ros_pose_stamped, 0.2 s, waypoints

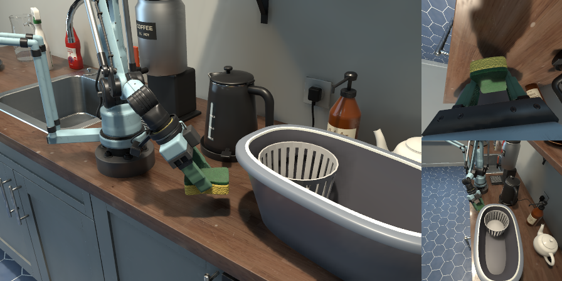R 242 196 91, 5 55 -83, -100 10 0, 54. Camera 1012 140 572, -89 8 -45, 10 100 -1
pose: {position: {x: 0.2415, y: 0.1955, z: 0.0912}, orientation: {x: -0.643, y: 0.710, z: 0.194, w: 0.213}}
gripper: {position: 0.0544}

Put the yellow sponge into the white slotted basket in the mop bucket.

pose: {position: {x: 0.2414, y: 0.1898, z: 0.1450}, orientation: {x: -0.642, y: 0.703, z: 0.206, w: 0.226}}
gripper: {position: 0.0530}
